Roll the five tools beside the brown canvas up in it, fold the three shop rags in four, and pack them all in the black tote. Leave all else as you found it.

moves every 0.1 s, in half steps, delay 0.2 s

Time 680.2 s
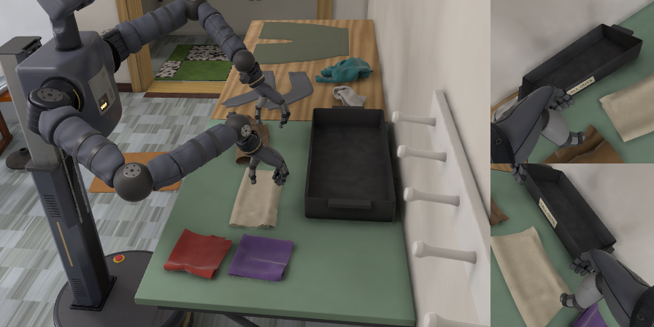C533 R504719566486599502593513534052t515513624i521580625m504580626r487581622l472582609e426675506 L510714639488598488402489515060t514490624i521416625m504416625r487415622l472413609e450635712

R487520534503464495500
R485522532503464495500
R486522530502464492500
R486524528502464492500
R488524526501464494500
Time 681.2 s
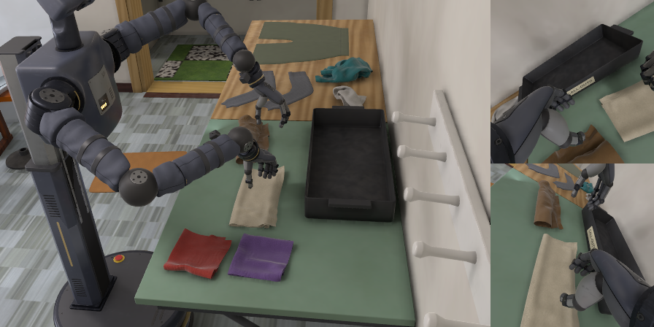C533 R496732583497600499548502588052t515513624i521580625m504580626r487581622l472582609e427684513 L510713639488598488402489515060t514490624i521416625m504416625r487415622l472413609e450635712

R493540515503464496500
R494542507500474498500e506512520
R497540504500484498500e503510515
R500534500500492498500
R500528500
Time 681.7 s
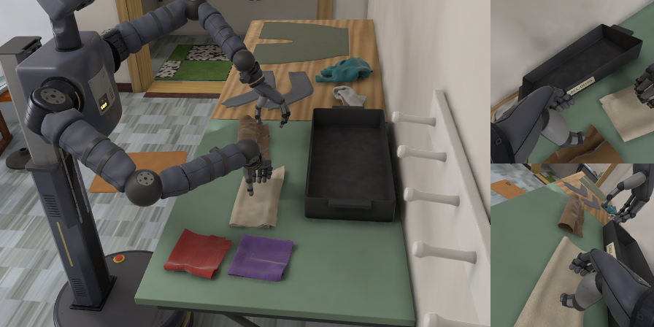C533 R494741587500600500522500597052t515513624i521580625m504580626r487581622l472582609e428688518 L510713639488598488402489515060t514490624i521416625m504416625r487415622l472413609e450635712

R500518498 L500500500
R500506500500500500500
hold
hold
hold
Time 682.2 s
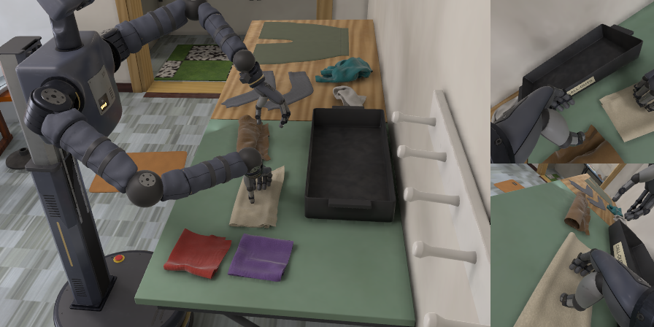C533 R495747587500600500518500598052t515513624i521580625m504580625r487581622l472582609e428690520 L511713639488598488402489515060t514490624i521416625m504416625r487415622l472413609e450635712

R500502500
R500504500
R500506500
hold
hold
R500508498
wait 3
Rt500505500i500498500m500499500r500494500l500495500
Rt501516498i499492499m500496499
Rt502525496i499487499m500493499l500496500
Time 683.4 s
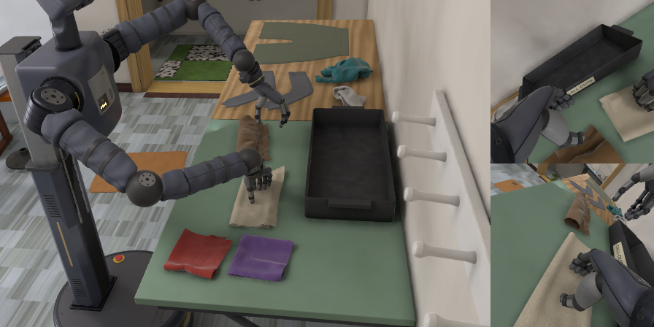C533 R495748587501600500519500598052t515513624i521580625m504580625r487581622l472582609e428690520 L510713639488598488402490515060t514490624i521416625m504416625r487415622l472413609e450635712

R498508500t502523495i500488499m500493499r500496500l500496500
R498508500t501513497i500491499m500493500r500494500l500494500
Rt499501500m500495500r500492500l500492500
R498508498t499496502i500498500r500495500l500495500
Rt499491503i500503501m500501501r500501500l500501500
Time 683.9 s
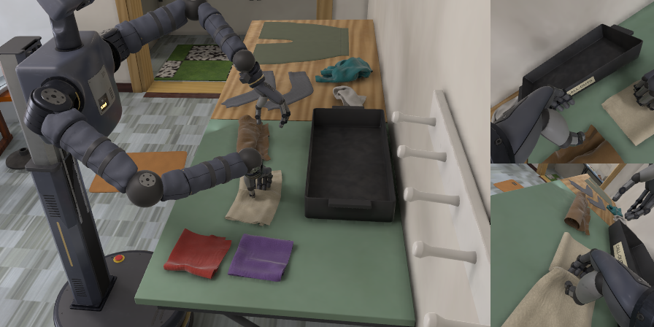C533 R495748587501600500519499598016t517538620i521567624m504572624r487572622l472574609e428690520 L510713639488598488402490515060t514490624i521416625m504416625r487415622l472413609e450635712

Rt499486503i500507501m500504501r500506500l500506500
Rt499485502i500508501m500505501r500506500l500506500
Rt499486502i501508501m500505501
Rt499487502i501507502
Rt500489501m500503501
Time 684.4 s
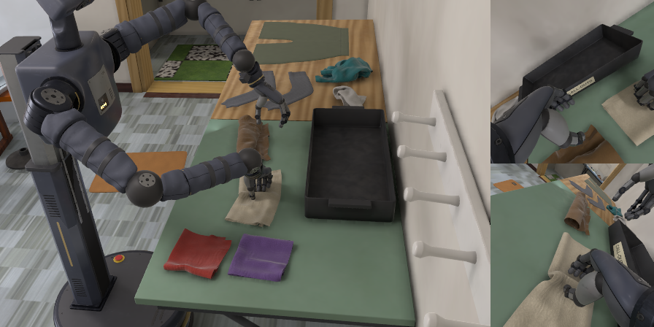C533 R495748587501600501519499598027t515528623i521569624m504571624r487573622l472575609e428690520 L510713639488598488402490515060t514490624i521416625m504416625r487415622l472413609e450635712

Rt500491501i500504501
Rt501504500i500499500m500499500r500495500l500495500
Rt501519497i500492498m500496499
Rt503532492i499485497m500492498
R498508500t504536487i499482495m500491497r500498500l500498500
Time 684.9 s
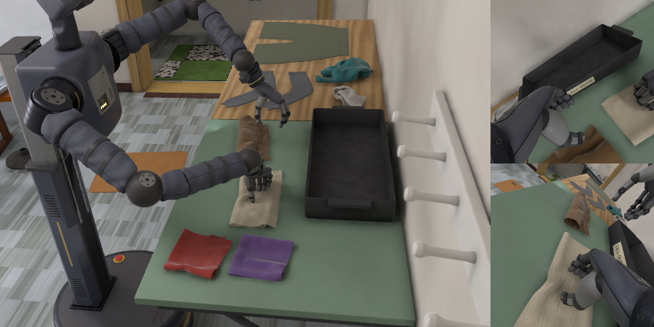C533 R495748587501600500519499598043t515517624i521574626m504575625r487573622l472575609e428690520 L510713639488598488402490515060t514490624i521416625m504416625r487415622l472413609e450635712

Rt503525490i499486496m500492498r500496500l500497500
R498506498t500507498i500493498m500495500r500495500l500495500
Rt499498502i500496500m500498501r500495500l500495500
R500508498t499495503i500497500m500499501r500496500l500495500
Rt499493504i500498501r500496500
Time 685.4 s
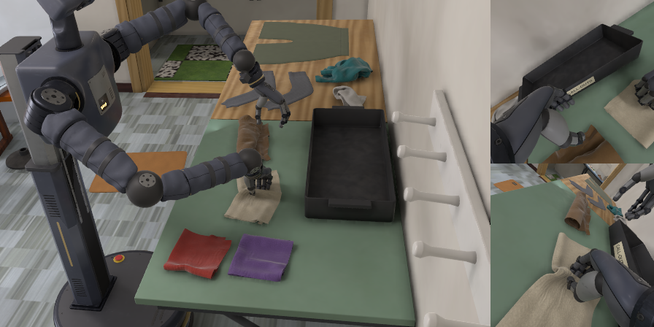C533 R495748587501600500519499598002t517547618i520562623m504565623r487565622l472567609e427690520 L510713639488598488402490515060t514490624i521416625m504416625r487415622l472413609e450635712

Rt499493503i500500501m500500501l500497500
R498510498t499494502l500499500
Rt499492502i500504501m500502501r500503500l500502500
Rt499490502i500506501m500503501r500506500l500506500
R498510498t500489502i501507501m500504501r500506500l500507500
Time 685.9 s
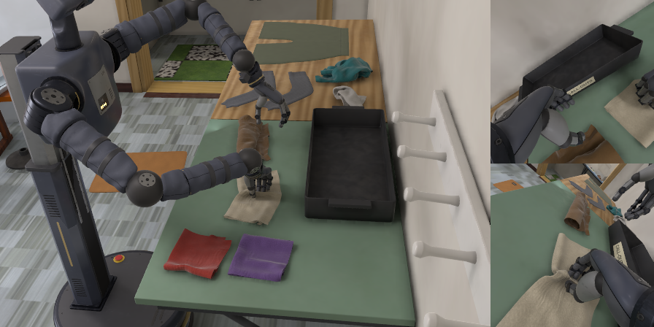C533 R495748588501600501519499598009t516538622i520560624m504563624r487561622l472563609e428690520 L510713639488598488402490515060t514490624i521416625m504416625r487415622l472413609e450635712

R498510498t500489502i501507502m500504501
R498510498t500490502i501506502
R498510498t500494501i500503501m500500501r500499499l500498500
Rt500503500i500501500r500494499l500494500
Rt501510498i500496499m500498499r500495500
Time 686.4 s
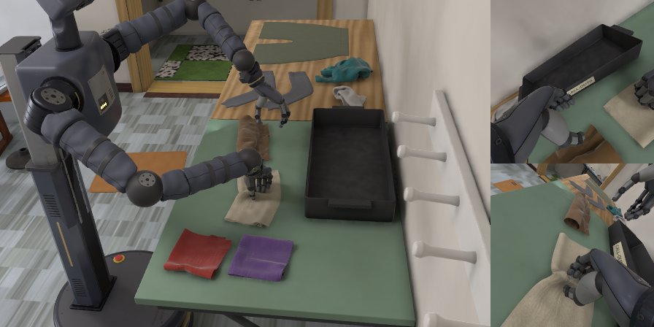C533 R495748587501600500519499598023t515529624i521565625m504567625r487567622l472570609e428690520 L510713639488598488402490515060t514490624i521416625m504416625r487415622l472413609e450635712

Rt501516496i500493498m500497499
Rt503524491i499488496m500494497
Rt503527487i499486495m500492497r500499500l500499500
R498508498t503522488i499487495m500493498r500498500l500498500
Rt503522488i499486495m500493498
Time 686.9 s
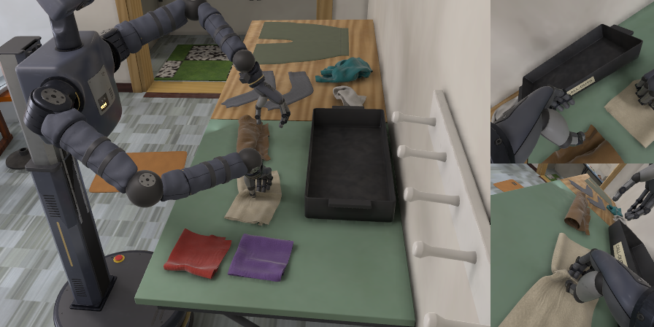C533 R495748587501600500519499598002t516544620i521559623m504563623r487562622l472564609e428690520 L510713639488598488402490515060t514490624i521416625m504416625r487415622l472413609e450635712

Rt503522488i500485495m500493498r500498500l500498500
R498510498t503523488i500484495m500493498r500498500l500498500
Rt503524487i500483494m501493498
Rm501492498r500498500l500498500
Rt503525486i499482493r500498500l500498500
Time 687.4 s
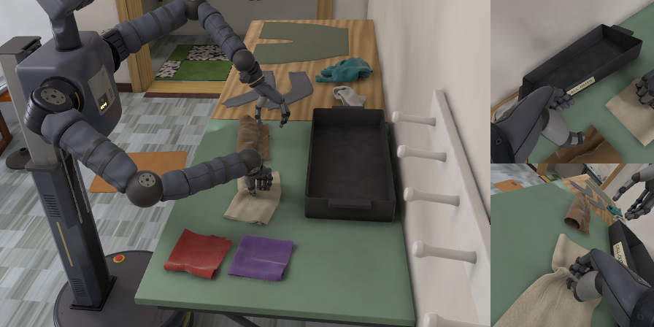C533 R495748587501600501519499598000t517545620i522559624m504560624r487559622l472561609e427690520 L510713639488598488402490515060t514490624i521416625m504416625r487415622l472413609e450635712

Ri498482493m500491497
Rt503526486l500498500
Rr500499500
R498512498i498482493
Rt503527485i498481492m500491496r500498500
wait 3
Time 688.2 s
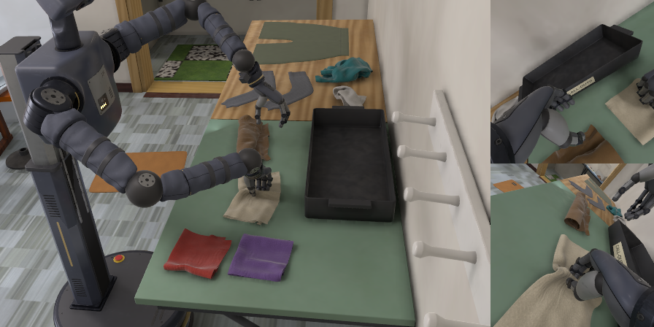C533 R495748587501600501519499598000t516545621i519560624m504559624r487556622l472558609e427690520 L510713639488598488402490515060t514490624i521416625m504416625r487415622l472413609e450635712

hold
R500504498 L498500512500500498500t501502500i500498500m500498500r500498500l500498500
R501494496498500502500 L495498525t501504500i500496500m500496500r500496500l500496499
R500480498i502480492l500499500 L490498537498500498500
R500468500i502479492 L487496544497500495500t500504500i500497500m500497500r500497500l500497499
